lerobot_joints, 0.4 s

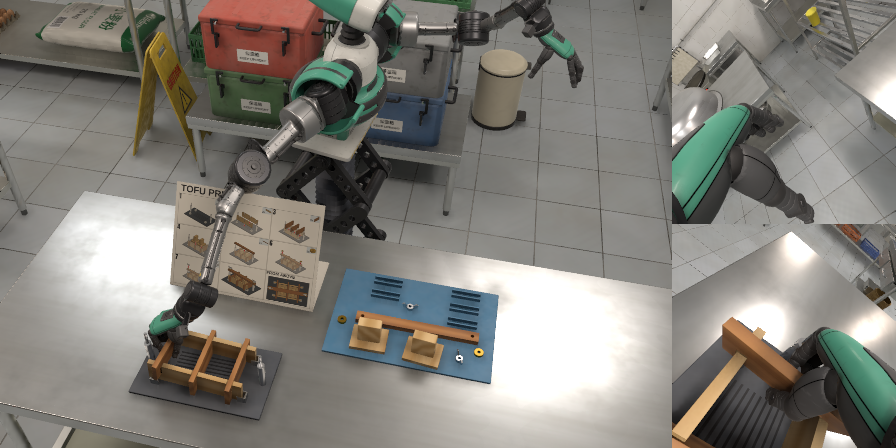R joints 112 116 -146 35 77 -59 106, -157 -842 859, 5 -10 -99, -97 -24 -3, 3, tips 20 31 125, 17 52 124, 7 47 62, -10 44 56, -22 41 50. L joints 91 21 -49 82 50 -105 42, 574 95 1274, 0 -1 -100, -100 0 0, 96, tips 15 12 123, 21 -106 124, 4 -106 125, -13 -107 122, -28 -104 102. Torso joints 332. Base. Camera 612 -1698 2330, -25 68 -69, 93 36 1
{"right_j1.pos": 112.2, "right_j2.pos": 116.1, "right_j3.pos": -145.9, "right_j4.pos": 35.2, "right_j5.pos": 76.7, "right_j6.pos": -58.5, "right_j7.pos": 105.9, "right_grip.pos": 3, "right_thumb_x.pos": 19.6, "right_thumb_y.pos": 31.1, "right_thumb_z.pos": 124.6, "right_index_x.pos": 16.9, "right_index_y.pos": 51.9, "right_index_z.pos": 123.7, "right_middle_x.pos": 6.5, "right_middle_y.pos": 46.6, "right_middle_z.pos": 62.1, "right_ring_x.pos": -10.2, "right_ring_y.pos": 44.0, "right_ring_z.pos": 55.9, "right_little_x.pos": -22.1, "right_little_y.pos": 41.4, "right_little_z.pos": 50.1, "left_j1.pos": 90.8, "left_j2.pos": 20.8, "left_j3.pos": -49.1, "left_j4.pos": 81.5, "left_j5.pos": 49.6, "left_j6.pos": -104.7, "left_j7.pos": 42.0, "left_grip.pos": 100, "left_thumb_x.pos": 15.1, "left_thumb_y.pos": 12.0, "left_thumb_z.pos": 123.1, "left_index_x.pos": 21.1, "left_index_y.pos": -105.7, "left_index_z.pos": 124.2, "left_middle_x.pos": 4.0, "left_middle_y.pos": -106.2, "left_middle_z.pos": 125.3, "left_ring_x.pos": -12.5, "left_ring_y.pos": -106.9, "left_ring_z.pos": 121.6, "left_little_x.pos": -28.1, "left_little_y.pos": -104.4, "left_little_z.pos": 102.2, "t1.pos": 332.2, "forward.pos": 0.0, "left.pos": 0.0, "turn_left.pos": 0.0}

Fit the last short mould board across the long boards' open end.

{"right_j1.pos": 107.9, "right_j2.pos": 120.7, "right_j3.pos": -133.3, "right_j4.pos": 42.7, "right_j5.pos": 67.4, "right_j6.pos": -62.4, "right_j7.pos": 108.4, "right_grip.pos": 0, "right_thumb_x.pos": 16.7, "right_thumb_y.pos": 42.2, "right_thumb_z.pos": 121.3, "right_index_x.pos": 17.7, "right_index_y.pos": 47.3, "right_index_z.pos": 121.8, "right_middle_x.pos": 6.4, "right_middle_y.pos": 44.6, "right_middle_z.pos": 62.8, "right_ring_x.pos": -10.3, "right_ring_y.pos": 43.6, "right_ring_z.pos": 56.1, "right_little_x.pos": -21.5, "right_little_y.pos": 41.8, "right_little_z.pos": 50.3, "left_j1.pos": 90.9, "left_j2.pos": 21.0, "left_j3.pos": -49.0, "left_j4.pos": 81.4, "left_j5.pos": 49.7, "left_j6.pos": -104.7, "left_j7.pos": 41.8, "left_grip.pos": 100, "left_thumb_x.pos": 15.1, "left_thumb_y.pos": 12.0, "left_thumb_z.pos": 123.1, "left_index_x.pos": 21.1, "left_index_y.pos": -105.7, "left_index_z.pos": 124.2, "left_middle_x.pos": 4.0, "left_middle_y.pos": -106.2, "left_middle_z.pos": 125.3, "left_ring_x.pos": -12.5, "left_ring_y.pos": -106.9, "left_ring_z.pos": 121.6, "left_little_x.pos": -28.1, "left_little_y.pos": -104.4, "left_little_z.pos": 102.2, "t1.pos": 331.2, "forward.pos": 0.0, "left.pos": -0.1, "turn_left.pos": 0.0}
